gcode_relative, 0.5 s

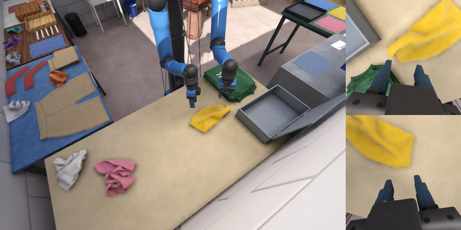R 466 -244 1002, 23 -2 -97, 63 -76 17, 44. L 531 -46 996, 12 2 -99, -70 -71 -10, 48. Base. Camera 894 -619 1792, -46 24 -85, 54 84 -6

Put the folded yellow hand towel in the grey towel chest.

T1 G91 G1 X44.5 Y14.7 Z4.4 A-3.3 B1.2 C20.0 S46.7
T2 G91 G1 X14.6 Y7.4 Z7.2 A2.0 B0.3 C-15.2 S48.3
